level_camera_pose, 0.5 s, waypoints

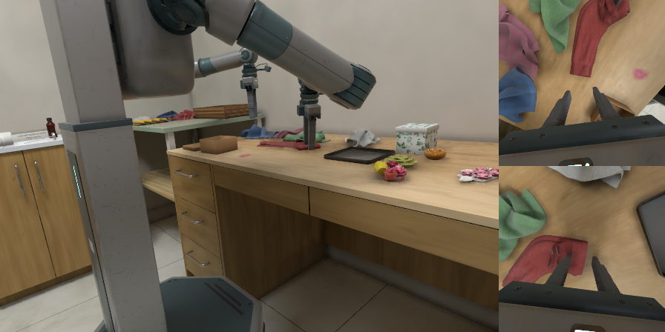R 220 210 1168, -1 98 18, 9 18 -98, 50. L 11 90 1381, 0 100 0, -19 0 -98, 54. Base. Camera 962, -2 23 97, 100 9 0
R555552542499598518509518402050 L503522595500600500481500402054 B500500500

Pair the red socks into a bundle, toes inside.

R555553542499598518509518402046
